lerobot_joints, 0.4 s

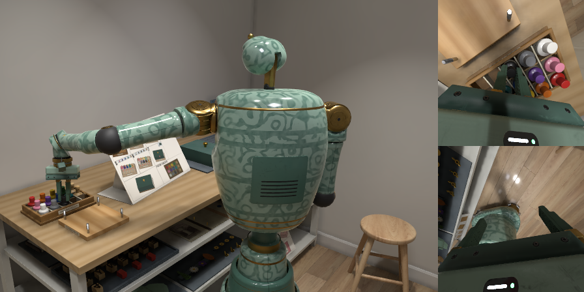R joints 1 -1 -4 100 38 -117 43, 351 -216 691, 0 0 -100, 0 -100 0, 110. L joints 114 116 -117 72 111 -102 -9, 110 745 900, -19 1 -98, 0 100 1, 17. Torso joints 337. Base. Camera -1280 317 1573, 94 -10 -32, -10 -99 2
{"right_j1.pos": 1.4, "right_j2.pos": -0.7, "right_j3.pos": -4.1, "right_j4.pos": 100.4, "right_j5.pos": 38.0, "right_j6.pos": -116.9, "right_j7.pos": 43.1, "right_grip.pos": 100, "left_j1.pos": 114.0, "left_j2.pos": 115.6, "left_j3.pos": -117.0, "left_j4.pos": 71.7, "left_j5.pos": 110.5, "left_j6.pos": -102.3, "left_j7.pos": -8.5, "left_grip.pos": 16, "t1.pos": 337.2, "forward.pos": 0.0, "left.pos": 0.0, "turn_left.pos": 0.0}

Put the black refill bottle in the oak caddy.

{"right_j1.pos": 1.4, "right_j2.pos": -0.7, "right_j3.pos": -4.0, "right_j4.pos": 100.4, "right_j5.pos": 38.0, "right_j6.pos": -117.0, "right_j7.pos": 43.1, "right_grip.pos": 100, "left_j1.pos": 114.0, "left_j2.pos": 115.8, "left_j3.pos": -117.1, "left_j4.pos": 71.9, "left_j5.pos": 110.4, "left_j6.pos": -102.0, "left_j7.pos": -8.5, "left_grip.pos": 25, "t1.pos": 337.1, "forward.pos": 0.0, "left.pos": 0.0, "turn_left.pos": 0.0}
